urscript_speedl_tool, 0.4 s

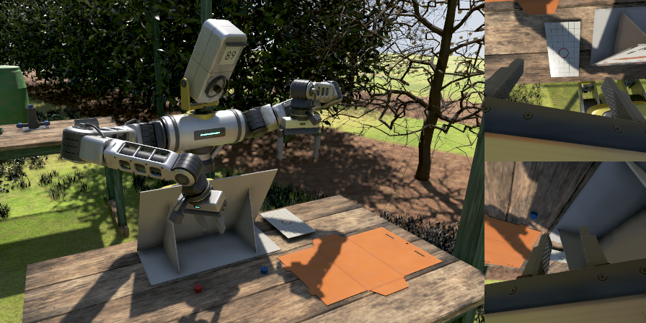R -75 474 873, 24 90 36, -92 9 39, 40. L 184 356 1146, 0 100 0, -98 0 -19, 110. Base. Camera 647, 0 32 95, 100 -1 0

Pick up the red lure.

speedl(in_tool([0.172, 0.061, 0.096, 0.24, -0.30, 0.79]), a=5) # right
rq_move(161) # right
speedl(in_tool([0.000, 0.000, 0.000, 0.00, 0.00, 0.00]), a=5) # left
rq_move(0) # left
set_base([0.000, 0.000, 0.000])
